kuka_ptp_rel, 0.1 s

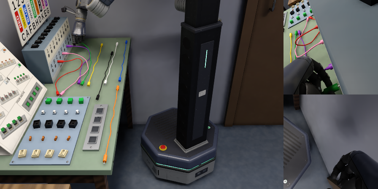R joints 73 -40 3 93 11 -52 -83, 72 -241 694, -50 0 -86, 86 0 -50, 9, tips 18 30 107, 18 65 108, 6 43 74, -10 40 66, -21 39 60. L joints 48 48 -71 47 21 -98 157, 444 481 827, 16 16 -97, 88 -46 7, 1, tips 17 -35 106, 18 -57 108, 6 -45 63, -10 -43 56, -22 -41 51. Torso joints 691. Base. Camera -1093 826 1531, 73 -37 -58, -47 -88 -4

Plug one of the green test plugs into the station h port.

R: GRIP(9.3)
L: PTP_REL {A1 -0.26, A2 0.13, A3 0.22, A4 -0.71, A5 -0.17, A6 0.51, A7 0.50}
L: GRIP(0.5)
